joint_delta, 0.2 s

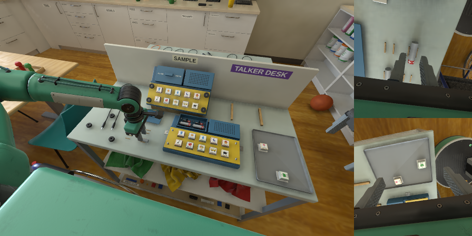R joints 102 76 -89 124 -81 98 -42, 440 -372 212, -1 0 -100, -100 0 1, 110. L joints 95 60 -112 130 80 -75 -19, 427 258 46, 0 0 -100, -100 -1 0, 26. Torso joints 582. Base. Camera 129 20 570, 63 17 -76, 26 -97 0

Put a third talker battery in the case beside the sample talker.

L480496492492478514502500 B500500500
